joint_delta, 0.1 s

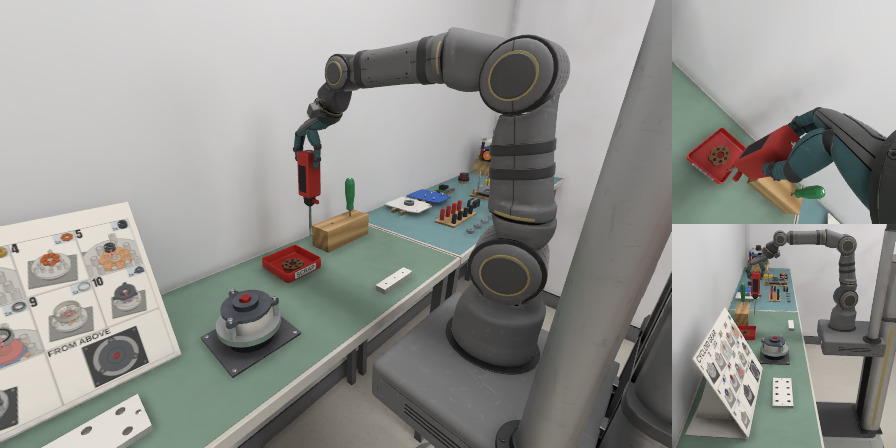R joints -13 -1 -10 94 -2 49 2, 512 31 295, 2 -1 -100, 100 2 2, 36, tips 13 15 105, 18 63 105, 4 64 105. Torso joints 482. Base. Camera -71 489 453, 67 -63 -39, -68 -73 -1

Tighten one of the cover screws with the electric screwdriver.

R453444565548415524637485t503535487i499475492m500485496 B500500500
